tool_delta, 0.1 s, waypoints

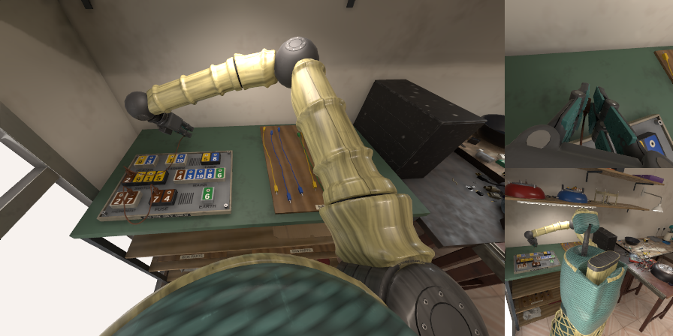R -293 428 644, 26 78 57, 92 -1 -40, 11. Base. Head -22 46. Camera 528, 0 72 69, 100 0 0

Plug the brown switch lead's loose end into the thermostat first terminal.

R489486414504480491489 B500500499 E501500
